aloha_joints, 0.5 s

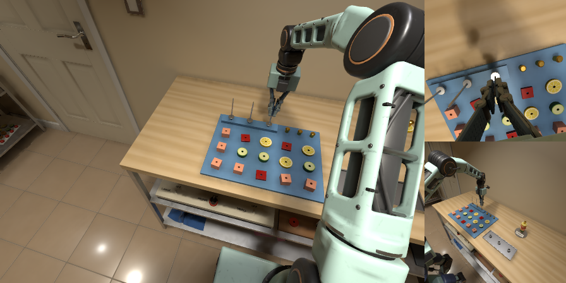R joints 3 48 22 73 -18 63 19, 630 96 110, 0 0 -100, 2 -100 0, 3. Torso joints 389. Base. Camera -7 156 659, 60 18 -78, 28 -96 0
[0.059, 0.834, 0.377, 1.269, -0.317, 1.092, 0.328, 0.02, 0.389, 0.000, 0.000, 0.000]

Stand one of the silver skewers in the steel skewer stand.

[0.178, 0.719, 0.384, 1.372, -0.285, 1.100, 0.226, 0.00, 0.389, 0.000, 0.000, 0.000]
